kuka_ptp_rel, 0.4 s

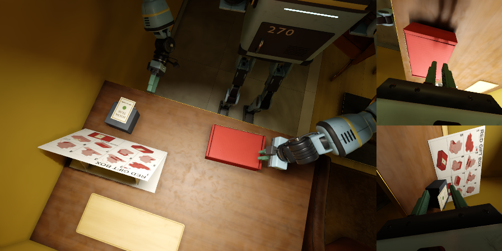R joints 81 102 -131 119 -63 -43 52, 316 -533 123, 92 -13 -37, 37 -3 93, 50. L joints 102 9 -114 68 -63 54 -44, 530 -15 161, -1 -34 -94, 100 -4 1, 14. Torso joints 510. Base. Camera 735 -281 1074, -28 -5 -96, -19 98 0

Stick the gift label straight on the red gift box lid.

R: PTP_REL {A1 -18.78, A2 -10.09, A3 6.55, A4 -21.31, A5 -13.83, A6 -20.90, A7 26.27}
L: PTP_REL {A1 -0.15, A2 -0.06, A3 0.01, A4 -0.19, A5 0.05, A6 0.04, A7 -0.13}
